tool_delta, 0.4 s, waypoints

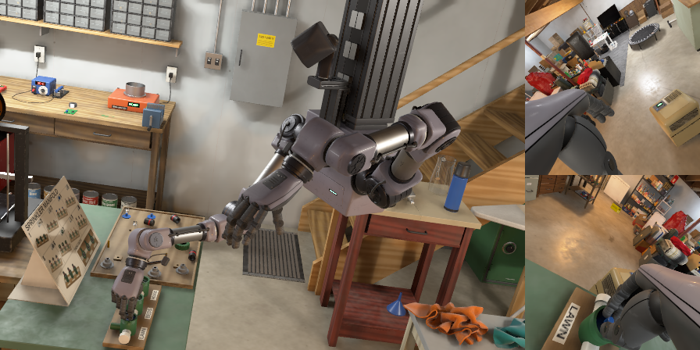R -230 1066 1472, 0 100 0, -15 0 -99, 6, tips 15 35 124, 21 56 126, 5 56 125, -12 42 58, -28 39 52. L 68 514 1023, 0 100 0, 86 0 51, 96, tips 15 12 123, 26 -105 124, 5 -106 125, -16 -106 122, -40 -102 103. Base. Camera 1148, 6 36 93, 99 -16 0

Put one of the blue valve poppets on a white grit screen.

R500495491499499501521t500488500i501513499m500512501r500498507l500498506 L500500500 B500500500
